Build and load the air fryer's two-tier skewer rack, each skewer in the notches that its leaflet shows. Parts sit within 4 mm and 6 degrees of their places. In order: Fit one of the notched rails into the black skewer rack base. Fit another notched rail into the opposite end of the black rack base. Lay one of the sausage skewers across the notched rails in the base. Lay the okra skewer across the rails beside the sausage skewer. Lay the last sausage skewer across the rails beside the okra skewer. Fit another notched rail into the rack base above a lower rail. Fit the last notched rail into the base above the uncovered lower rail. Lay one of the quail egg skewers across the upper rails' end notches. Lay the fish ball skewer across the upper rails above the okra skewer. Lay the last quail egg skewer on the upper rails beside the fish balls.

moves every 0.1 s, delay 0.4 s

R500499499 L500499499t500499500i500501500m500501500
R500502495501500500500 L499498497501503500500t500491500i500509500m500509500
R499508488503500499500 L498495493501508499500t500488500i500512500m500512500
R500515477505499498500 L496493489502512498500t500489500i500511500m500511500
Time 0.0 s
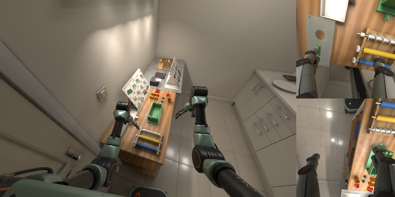C544 R568647354500600500401500513126t500425646i512574647m488574647e560615279 L462673349500600500599500488126t500575645i512426647m488426647e451628271 E507544

R501520466507499498500 L495491487503516497500t500491500i500511500m500511500
R504523458507499499500 L494490486503518497500t500493500i500511500m500511500
R506522453506498499500 L495489486503519497500t500494500i500511500m500511500
R506520451505498499500 L495490486502519497500t500494500i500511500m500511500
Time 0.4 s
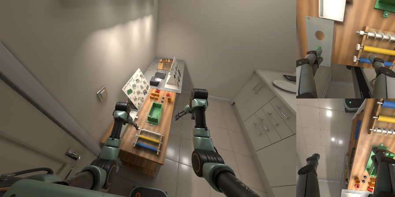C544 R568652347502600505401501512126t500425646i512574647m488574647e559620272 L461671346502600502597498474108t500563646i512438647m488438647e450629268 E507544

R505517451503499499500 L495491487502519497500t500494500i500511500m500511500
R504515450501499499500 L494490487503518497500t500493500i500511500m500511500
R503513449 L494490486503518497500t500492500i500512500m500511500
R502510449498500499500 L495491486502518497500t500491500i500512500m500512500
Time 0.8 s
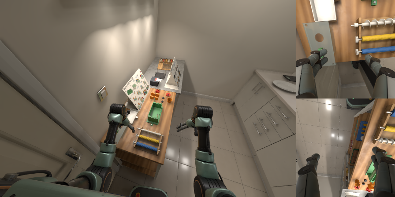C544 R570661330503599514400501510126t500425646i512574647m488574647e559632249 L459667342507600505587496451090t500556646i512449647m488449647e446632263 E507544

R502509449496500499500 L495491487502519497500t500491500i500512500m500512500
R502509450494500499500 L494490487503519497500t500491500i500512500m500512500
R503509450493501498500 L495490487503518496500t500491500i500513500m500513500
R503509449493501498500 L495491487502518496500t500489500i500513500m500513500
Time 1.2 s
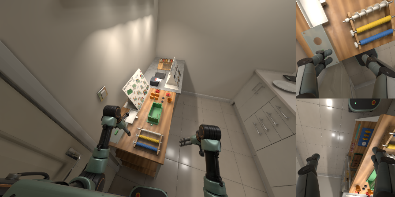C544 R572667308504599514400503509126t500425646i512574647m488574647e561634225 L457663336513599506570495428068t500548646i512463647m488462647e439633258 E507544

R502509449493501497500 L494491487502519497500t500488500i500512500m500512500
R502507452493500497500 L495490487503519497500t500487500i500506500m500506500
R501506456494498497500 L495490486503518497500t500487499i500504499m500504499
R501504466495498498500 L495490487503518497500t500490499
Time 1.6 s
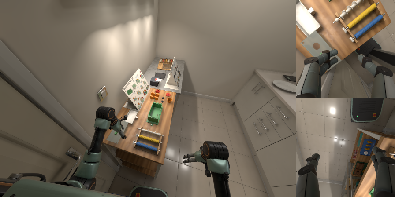C544 R573671286506600505401506509126t500425646i512574647m488574647e564631206 L455659331520598506546496411043t500537646i512477647m488477647e430633255 E507544

R500502477497498499500 L494490487502519497500t500494498i500506498m500506498
R500501488 L495491487502519496500t500496500i500501500m500501500
L495491488503518496500t500496499i500502499m500502499
L495491488503518497500t500491497i500506498m500506498
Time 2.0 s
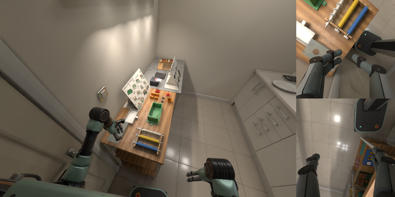C544 R574674268510599497401511507126t500425646i512574647m488574647e564626192 L453655326525597504520499402021t500522646i512484646m488483646e420631253 E507544

L495490487502518497500t500499500i500500501m500500501
L496491488502516497500t500497499i500503500m500503500
L497494491502512498500t500505502i500496502m500496502
L498496494501507499500t500502502
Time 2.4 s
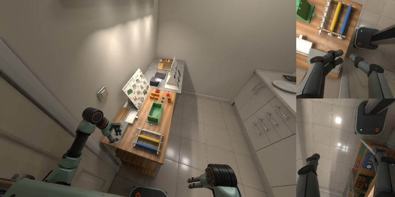C544 R574674265511599496401511506126t500425646i512574647m488574647e564624189 L451652320530595500491503400013t500516644i512487645m488487645e408627251 E507544

L500498498500503499500i500496501
hold
R501500499
L500499499
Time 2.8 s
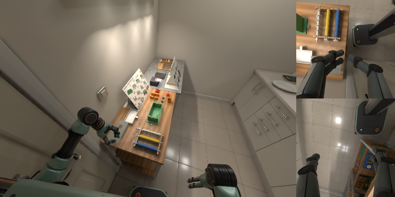C544 R574674265511599496401511506126t500425646i512574647m488574647e564624189 L449649316533594497473506404014t500517645i512486647m488486647e401623251 E507544

hold
hold
hold
R500499498 L500499498
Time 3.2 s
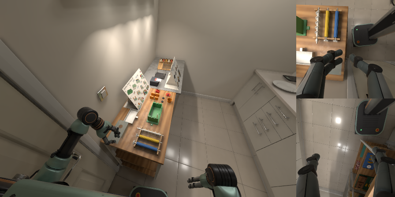C544 R574674265511599496401511506126t500425646i512574647m488574647e564624189 L449649316533594496472506404015t500517646i512485647m488485647e400623251 E507544

hold
hold
hold
B500497500
B501490500
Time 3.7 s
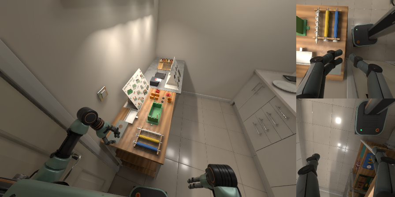C544 R574674265511599496401511506126t500425646i512574647m488574647e564624188 L449649316533594496472506404015t500517646i512484647m488485647e400622250 E507544

B501480500
R504501499500500500500 L504498499 B501469500
B502459500
B503452501
B503445501
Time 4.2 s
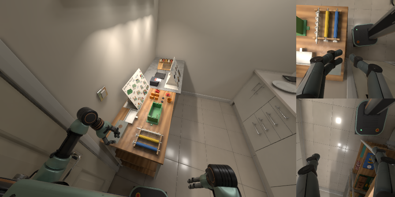C544 R575674265511599496401512506126t500425646i512574647m488574647e567624188 L450649316534594496472506404015t500517646i512484647m488485647e403622250 E508544

B503439501
B503435500
B504435500
B504434501
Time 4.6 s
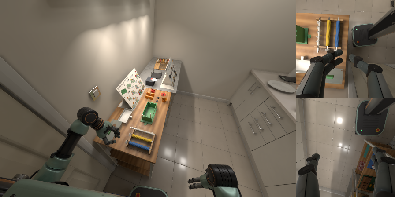C544 R575674265511599496401512506126t500425646i512574647m488574647e568624188 L450648316533594496472506404015t500517646i512484647m488485647e404623250 E508544

B503434501
B503436500
B503441500
L499499499 B503445501
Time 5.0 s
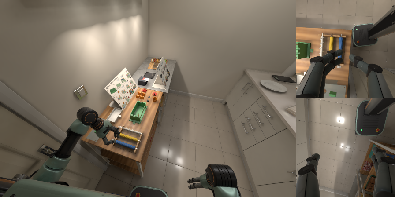C544 R574674265511599496401512506126t500425646i512574647m488574647e567624188 L449649316533594496472506404015t500517646i512484647m488485647e403622250 E507544

B502453501
B502460500
B502471500
B501479500
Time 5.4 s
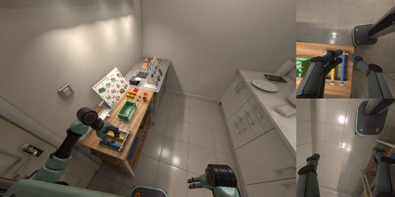C544 R574674265511599496401511506126t500425646i512574647m488574647e562624189 L449648316533594496472506404015t500517646i512484647m488485647e398622251 E507544

B501489500
hold
B504500501
B509498501
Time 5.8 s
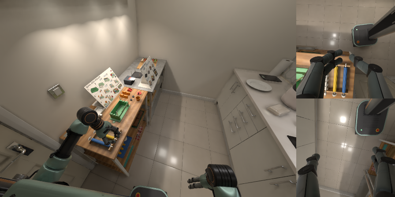C544 R574674265511599496401511506126t500425646i512574647m488574647e562624188 L449648316533594496472506404015t500517646i512484647m488485647e398622251 E507544

B513495502
B517493502
B521491503
B525490503
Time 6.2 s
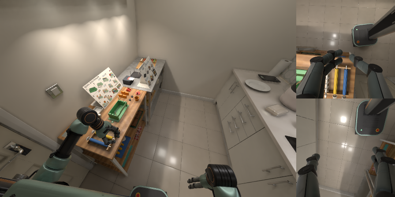C544 R575674265512599496401512506126t500425646i512574647m488574647e565624189 L450649316533594496472506404015t500517646i512484647m488485647e401622252 E508544

B530489504
B533488504
B536487505
B540485506
